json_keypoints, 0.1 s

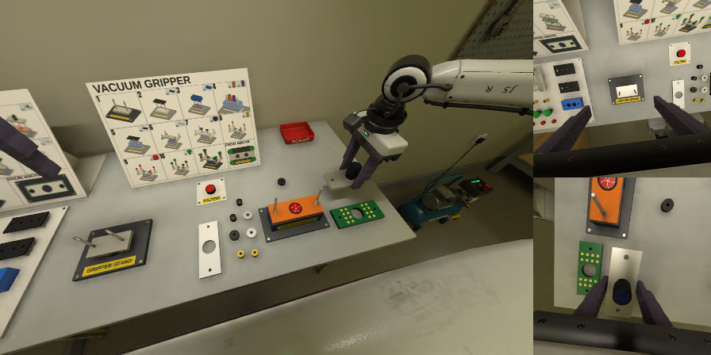R 398 -328 897, 0 0 -100, 100 -1 0, 56. L 401 330 1084, 0 0 -100, 0 -100 0, 128. Base. Head -14 51. Camera 144 -19 1287, 61 -15 -78, -24 -97 0
{"right": {"points": [398.1, -328.4, 1017.3, 359.8, -328.2, 897.4, 435.6, -328.7, 897.1]}, "left": {"points": [400.8, 330.3, 1204.0, 400.9, 256.3, 1084.0, 400.9, 404.3, 1084.1]}, "base": [0.0, 0.0, 0.000], "head": [-0.247, 0.890]}

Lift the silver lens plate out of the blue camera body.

{"right": {"points": [397.4, -327.6, 983.8, 365.0, -327.8, 863.7, 430.5, -328.2, 863.9]}, "left": {"points": [400.7, 330.7, 1203.3, 400.7, 256.7, 1083.3, 400.7, 404.7, 1083.3]}, "head": [-0.247, 0.887]}
